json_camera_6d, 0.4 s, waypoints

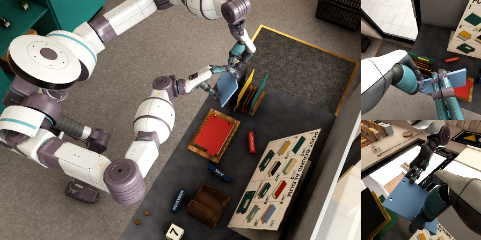R 184 -142 1538, 88 31 35, 47 -66 -59, 110, tips 21 -10 153, 30 121 154, 6 121 154. L 211 -219 1550, -43 70 57, -86 -12 -50, 0, tips 21 -49 152, 25 -68 154, 9 -56 79. Base. Camera 2372, -1 -49 -87
{"right": {"position": [0.184, -0.142, 1.538], "rotation": [-0.047, -0.680, 0.732, 0.467, -0.663, -0.586], "gripper": 0.110, "thumb": [0.021, -0.010, 0.153], "index": [0.030, 0.121, 0.154], "middle": [0.006, 0.121, 0.154]}, "left": {"position": [0.211, -0.219, 1.550], "rotation": [0.284, 0.703, -0.652, -0.859, -0.115, -0.498], "gripper": 0.000, "thumb": [0.021, -0.049, 0.152], "index": [0.025, -0.068, 0.154], "middle": [0.009, -0.056, 0.079]}, "base": [0.000, 0.000, 0.000]}

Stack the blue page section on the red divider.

{"right": {"position": [0.183, -0.145, 1.537], "rotation": [-0.047, -0.680, 0.731, 0.465, -0.663, -0.586], "gripper": 0.095, "thumb": [0.021, 0.002, 0.156], "index": [0.030, 0.112, 0.156], "middle": [0.006, 0.116, 0.155]}, "left": {"position": [0.212, -0.219, 1.549], "rotation": [0.284, 0.702, -0.653, -0.858, -0.117, -0.499], "gripper": 0.000, "thumb": [0.021, -0.048, 0.153], "index": [0.025, -0.069, 0.154], "middle": [0.009, -0.056, 0.079]}, "base": [0.000, 0.000, 0.000]}
